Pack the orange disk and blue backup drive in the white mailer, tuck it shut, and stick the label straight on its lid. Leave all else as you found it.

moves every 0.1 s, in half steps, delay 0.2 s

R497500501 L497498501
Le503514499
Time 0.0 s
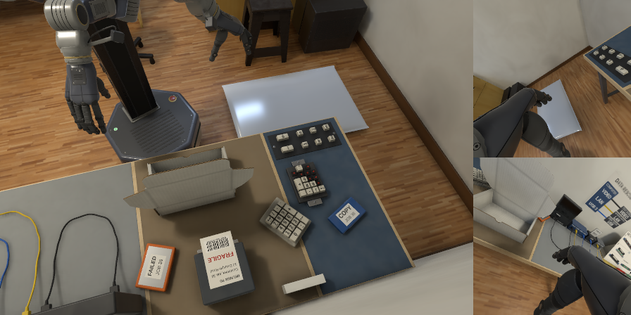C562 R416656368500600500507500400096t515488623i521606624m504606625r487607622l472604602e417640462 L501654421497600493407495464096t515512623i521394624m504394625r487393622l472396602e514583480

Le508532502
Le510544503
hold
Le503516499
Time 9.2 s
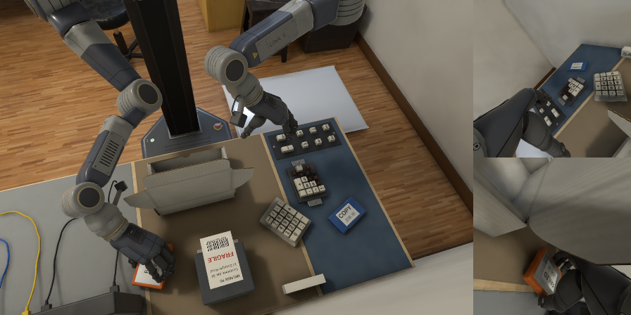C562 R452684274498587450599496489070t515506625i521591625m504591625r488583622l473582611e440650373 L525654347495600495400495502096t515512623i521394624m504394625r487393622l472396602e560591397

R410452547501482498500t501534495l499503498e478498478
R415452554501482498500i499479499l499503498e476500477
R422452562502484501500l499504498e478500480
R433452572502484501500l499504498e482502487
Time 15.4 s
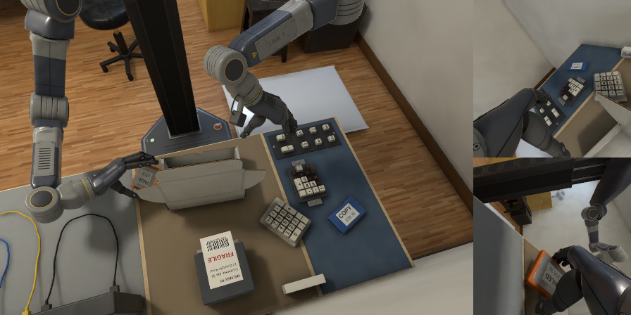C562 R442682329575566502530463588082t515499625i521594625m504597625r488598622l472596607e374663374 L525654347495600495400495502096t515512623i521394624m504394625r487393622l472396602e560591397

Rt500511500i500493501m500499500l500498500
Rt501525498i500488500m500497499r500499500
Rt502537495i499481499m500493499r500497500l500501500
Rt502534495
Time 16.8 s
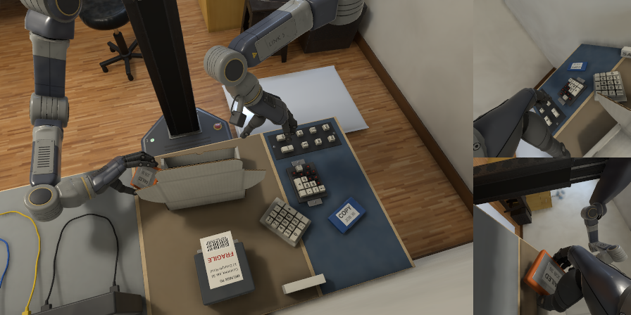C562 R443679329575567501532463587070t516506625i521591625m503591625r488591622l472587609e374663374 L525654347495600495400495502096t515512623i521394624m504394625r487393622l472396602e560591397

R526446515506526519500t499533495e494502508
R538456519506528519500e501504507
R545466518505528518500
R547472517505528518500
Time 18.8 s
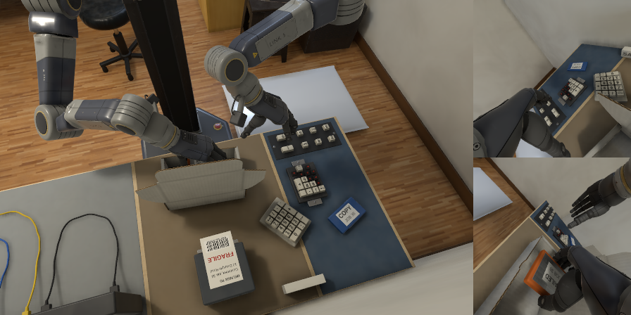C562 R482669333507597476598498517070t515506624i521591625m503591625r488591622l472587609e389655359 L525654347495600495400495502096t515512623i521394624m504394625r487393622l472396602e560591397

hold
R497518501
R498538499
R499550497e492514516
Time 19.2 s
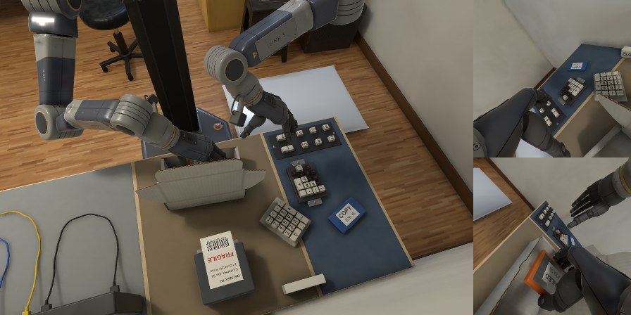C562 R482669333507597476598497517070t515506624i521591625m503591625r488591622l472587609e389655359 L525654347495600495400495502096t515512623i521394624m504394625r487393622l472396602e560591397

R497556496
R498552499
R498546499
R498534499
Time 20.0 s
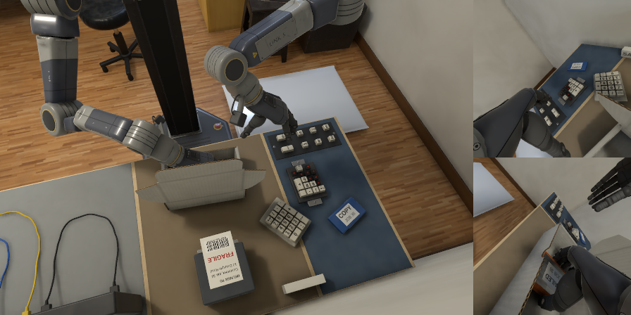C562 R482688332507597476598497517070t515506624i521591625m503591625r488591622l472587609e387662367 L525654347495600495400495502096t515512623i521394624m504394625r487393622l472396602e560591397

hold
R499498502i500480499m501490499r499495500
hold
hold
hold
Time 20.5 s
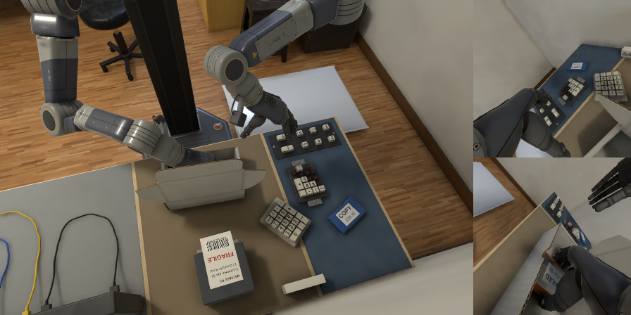C562 R482688332507597476598498517070t514506624i521590625m504591625r487591622l472587609e387662367 L525654347495600495400495502096t515512623i521394624m504394625r487393622l472396602e560591397

Rt501529497i500483500m501492500r500496500 L515498487504506497500t500498501i500502501m500502500r500503500l500502501e496480500
Rt500512500i500493500m500497500r500498500 L534496468508514493500t500490501i500510501m500511500r500511500l500508504e493462501
Rt500499500i500501500m500501500r500501500 L549494451513520491500t500489501i500511501m500512500r500512500l500508504e487468494
R497500501t500498500i500502500m500502500r500502500l500502500 L560496438514526489500t500493500m500511500r500511500e487484489
Rt500498500i500503500m500503500r500503500l500503500 L566498430515528487500t500495500i500504500r500505500l501504502e490494488
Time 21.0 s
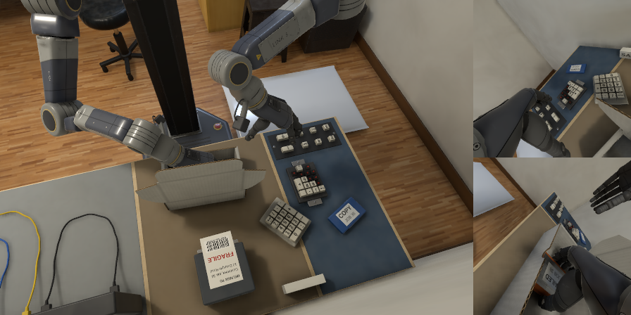C562 R482688332507597476598497517071t514505624i521591625m504591625r487591621l472587609e387662367 L529654344497600498400497507096t515509624i521398625m504397625r488397622l472398604e560587397

R499496502t500497500i500504500m500504500r500504500 L566502430516528486500t500495501m500501500e486502479
R499474502t501488499i500509500m500510500r500509500l500509497 L565506427516528486500t500486501i500507501m500503500
R497448505t501489500i500507500m500507500r500507500l500511496 L564512429516528486500t500496500i500501500m500501500
R493424514t501493500m500503500 L562516433516528486500t500492500i500503500m500503500
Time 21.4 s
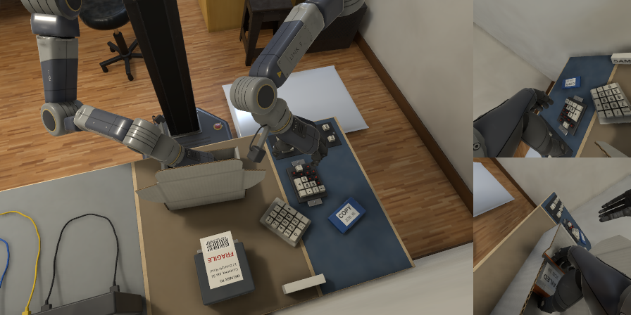C562 R482688332507597476598497517077t514502624i521594625m504594625r487594622l472590609e387662367 L543654330507599511404504527077t515500624i521407626m504407625r488407622l472405607e557584394

R487408527 L559522435515530487500t500506499i500498499m500499500
R473404536500502500500i500499500m500499500r501500500 L554528442515530487500
R459408538501506498500t500501500 L552536450516528486500m500499500
R443414530500510496500e473484487 L548544457516528486500t500503500i500499500
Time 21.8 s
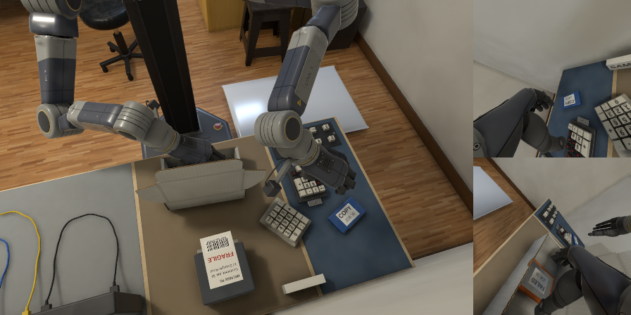C562 R481673335507597476598497517094t515492624i521601625m504601625r487601622l473598605e387658362 L558657314520596521412507547067t515492625i521410626m504409625r488407622l473406607e553589388

R432418520499516493500 L543548463515528487500
R423426502498522490500 L538552474515528487500
R419436484497528487500 L535554484513526487500e486534488
R419452469498532486500 L524546492510522489500
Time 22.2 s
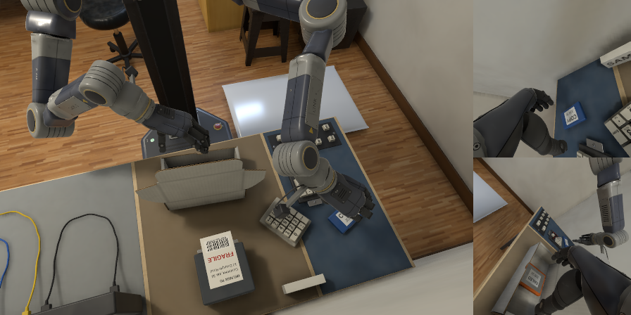C562 R470653341509596475599493510092t515493624i521600625m504600625r488601622l473599605e382654360 L570666305534590528425507566075t515498624i521408625m504408625r488407622l473406607e549597382

R427466459498534486500 L515534496507514495500
R435478452496534485500 L506518501504508497500
R441486448496534485500
R446494446496534485500 L499500502
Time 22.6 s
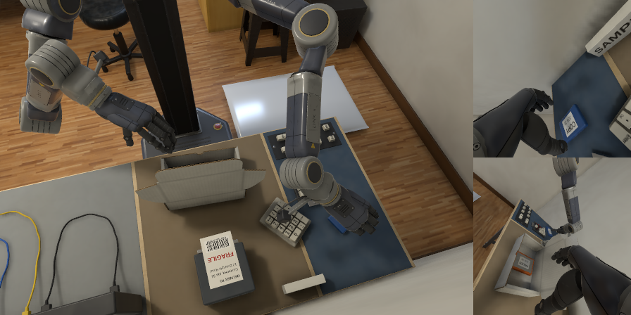C562 R453642335513595470598482487092t515493624i521600625m504600625r488601622l473599605e374656365 L577676302544584530437506577075t515498624i521408625m504408625r488407622l473406607e547603380

R452500447496534485500
R456504449496534485500
R461508449495536487500
R466512452495536487500
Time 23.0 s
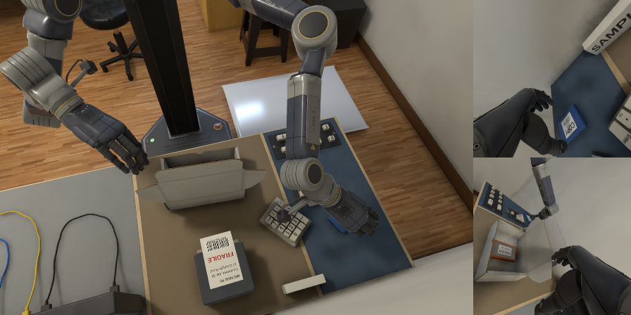C562 R441640322516592464588470463092t515493624i521600625m504600625r488601622l473599605e371662374 L577677302546584530438506578075t515498624i521408625m504408625r488407622l473406607e547604380

R471516454495534484500e514524538
R476518459495534484500
R480522463495534484500
R489524468495534484500
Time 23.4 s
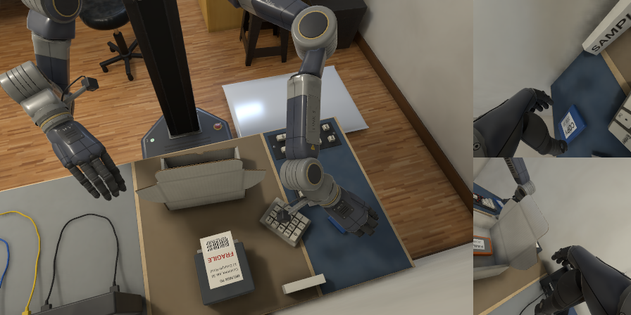C562 R434643311516589458571460443092t515493624i521600625m504600625r488601622l473599605e374667383 L577677302545584530438506578075t515498624i521408625m504408625r488407622l473406607e547604380

R494528472496534485500
R501532480496534485500
R508534488494534486500
R518536500495534487500
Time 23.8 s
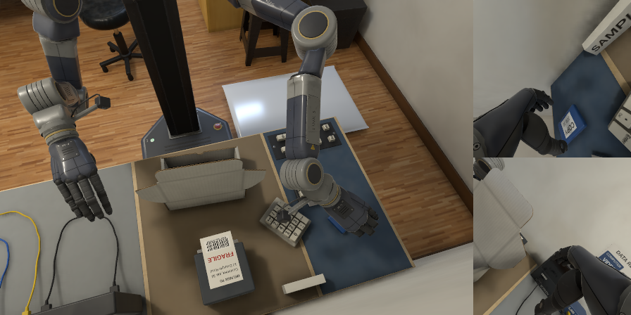C562 R431649303515586451549451428092t515493624i521600625m504600625r488601622l473599605e381673392 L577677302545584530438506578075t515498624i521408625m504408625r488407622l473406607e547604380

R524536510496532485500
R524530514496524489500
R518522513496516494500
R508510506497510496500
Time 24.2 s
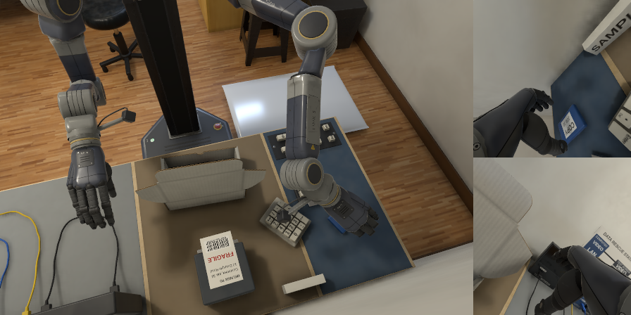C562 R434657302512583446523445420092t515493624i521600625m504600625r488601622l473599605e389676403 L577677302545584530438506578075t515498624i521408625m504408625r488407622l473406607e547604380

R501502503
hold
hold
hold
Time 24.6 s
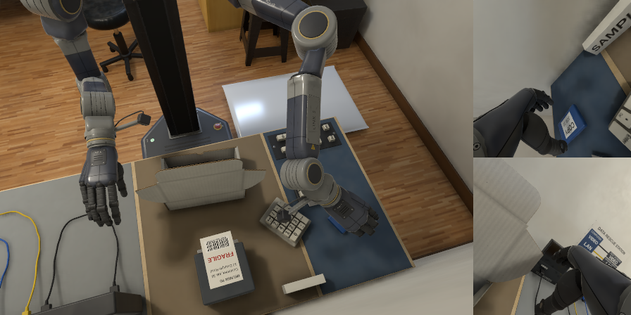C562 R437660303510582443514443419092t515493624i521600625m504600625r488601622l473599605e392677407 L577677302545584530438506578075t515498624i521408625m504408625r488407622l473406607e547604380

hold
L498496504
R497500501 L497496505
hold
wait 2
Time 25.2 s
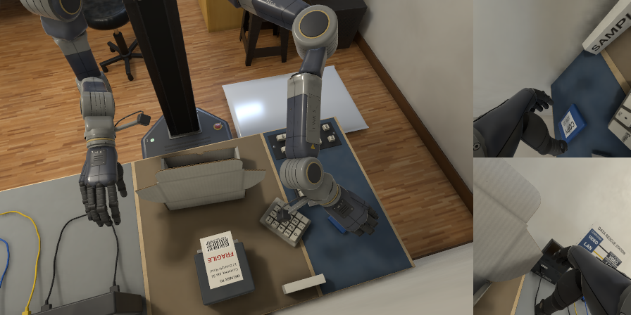C562 R437660303510582443515443419092t515493624i521600625m504600625r488601622l473599605e392677407 L577677302545584530438506578075t515498624i521408625m504408625r488407622l473406607e547604380

L506516510
L516536517
L521544521
L520540519
L513536513e496518498
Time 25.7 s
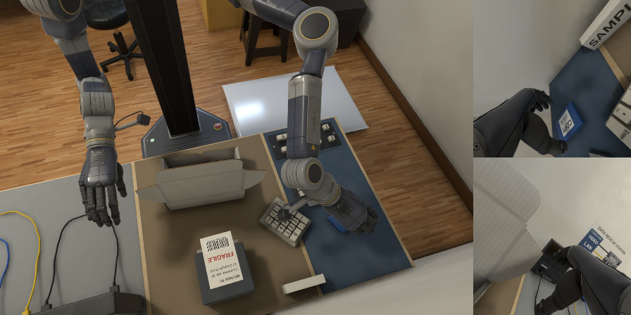C562 R436660303510582443514443419092t515493624i521600625m504600625r488601622l473599605e392677407 L579681304545584530438506578075t515498624i521408625m504408625r488407622l473406607e548606381

L509528509
L504514506
L501504503
hold
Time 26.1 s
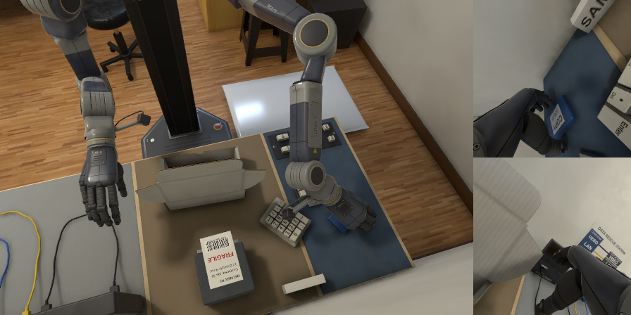C562 R437660303510582443515443419092t515493624i521600625m504600625r488601622l473599605e392677408 L582689307545584530438506578075t514498624i521408625m504408625r488407622l473406607e548609382

Lt502500500
Lt502496500i500505500m500504500r500504500l500504501
L498498504t502488500i500513500m500512500r500512500l500511502
L498494504t502487500m500512500r500512500
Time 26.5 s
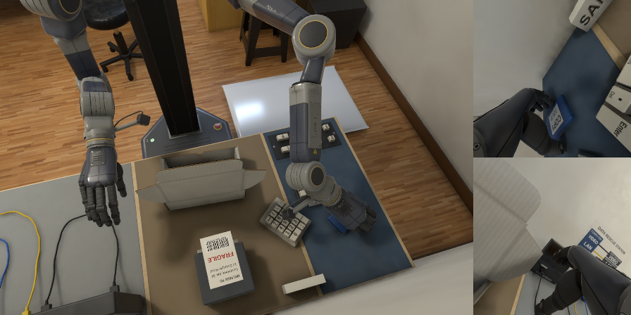C562 R436660303510582443514443419092t515493624i521600625m504600625r488601622l473599605e392677408 L582689307545584530438505578076t513499624i521408625m504408625r488407622l473406607e548610382

Lt502487500i500512500m500512500r500512500l500512500
Lt501490500i500505500m500505500r500505500l500504500
Lt500502500i500499500m500505500r500505500l500504500
Lt501490499i500505499m500501499r500504500l500503500
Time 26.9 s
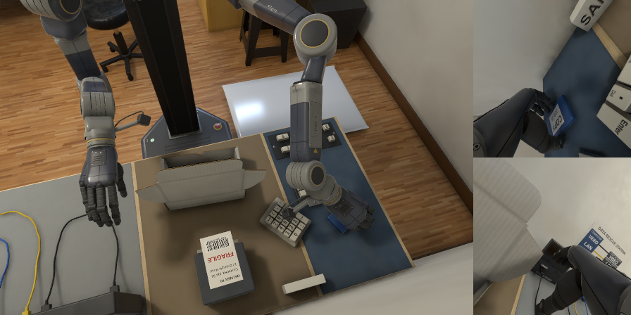C562 R437660303510582443515443419092t515493624i521600625m504600625r488601622l473599605e392677408 L582689307545584530438506578052t515488624i521420625m504422625r488421622l473420609e549609383

L499496502t501479497i499513499m500504499
Lt502468493i499518497m500506498
Li499518497
Lt502469493i500522496m500511498r500503500l500503500
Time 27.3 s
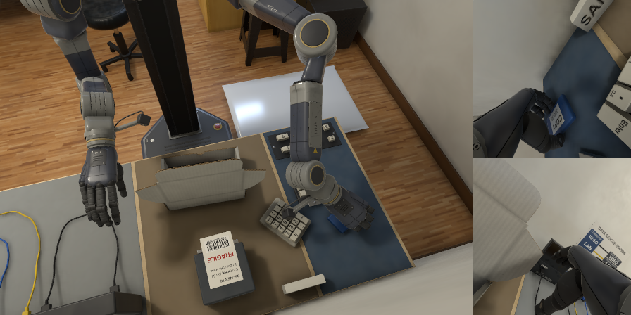C562 R437660303510582443515443419092t515493624i521600625m504600625r488601622l473599605e392677408 L582688307545584530438506578049t515486624i521420626m504423625r488426622l473424609e549609383

hold
R497492501 L497490501t503470493
R497480501e496482494 L497480501t503471493i499521496e496484496
R498468504e498466499 L498466504t503473494i499519496m500510497e496470496
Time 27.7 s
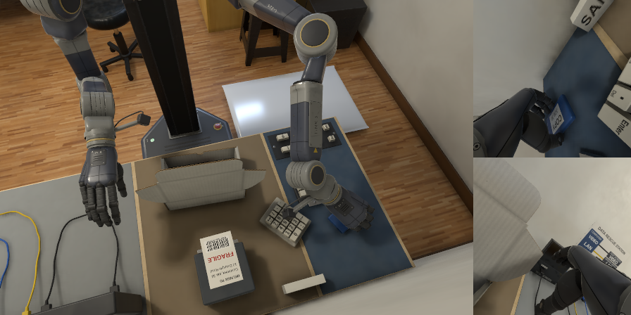C562 R437660303510582444515443419092t515493624i521600625m504600625r488601622l473599605e392677408 L582688307545584530438506578048t514485624i521420626m504423626r488428622l473426609e549609383

R498458504e499458497 L498456504t503475495i499518497m500509498e496462498
R498450504e497458487 L498448504t502476495i499517497e498458499
R497448501e495458487 L499448502t502477496m500508498e498458499
R497456501e497458492 L499456502e496462498
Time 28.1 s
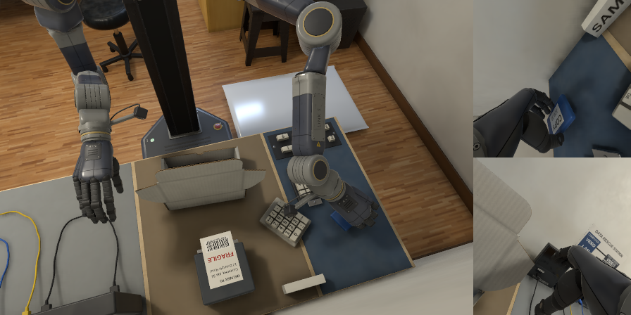C562 R436652303510582444515443419092t515493624i521600625m504600625r488601622l473599605e391671407 L582680307545584530438506578048t515485624i521420625m504423626r488429622l473427609e549603383

R499460502e499460497 L499458502e496464498
R499460502e499460497 L499458502e496464498
R499458502e499460497 L498458504e496464498
R499460502e499458497 L498458504e497464496
